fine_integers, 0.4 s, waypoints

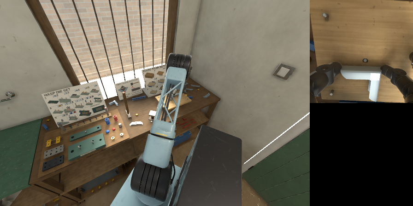R 241 -824 92, 0 0 -100, 54 84 0, 72, tips 0 -49 176, 30 95 176, 0 47 178, -30 94 176. Base. Head -61 42. Camera -20 130 847, 36 -65 -67, -88 -48 0
24077,-82398,9202,-8889,-30094,7,7231,0,-4897,17588,3034,9535,17583,0,4664,17808,-3034,9429,17642,0,0,0,-10692,7384

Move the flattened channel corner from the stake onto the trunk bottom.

24073,-82392,9203,-8855,-30058,-23,7887,0,-5282,17687,3034,9498,17599,0,5083,17800,-3034,9496,17654,53,0,-4,-10635,7393
